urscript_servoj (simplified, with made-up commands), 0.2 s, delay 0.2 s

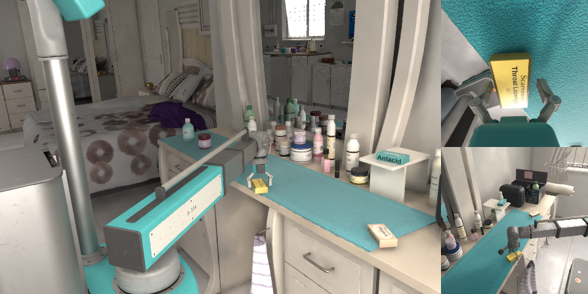R joints -35 151 129 0 -90 -31, 674 436 16, 0 0 -100, 91 -41 0, 70. Torso joints 481. Camera -170 -754 625, 47 83 -29, 86 -51 -6
servoj([-0.6103, 0.151, 0.129, 0.0003, -1.5688, -0.5426])
rq_move(1)
set_torso([0.481])

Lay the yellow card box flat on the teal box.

rq_move(81)
